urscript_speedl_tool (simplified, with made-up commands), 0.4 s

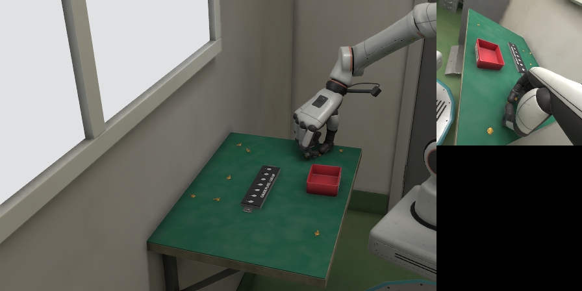R 264 770 1387, 0 100 0, -83 0 -56, 0, tips 24 54 154, 26 80 155, 9 62 105, -14 57 93, -30 56 84. Camera 767, -2 46 89, 100 4 0

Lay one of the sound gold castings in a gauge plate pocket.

speedl(in_tool([0.001, -0.001, -0.026, 0.00, 0.00, 0.00]), a=5)
rq_move(255)
set_thumb([0.001, 0.004, -0.001])
set_index([0.002, -0.005, -0.002])
set_middle([0.000, 0.000, -0.015])
set_ring([0.000, 0.000, -0.013])
set_little([0.002, 0.003, -0.012])
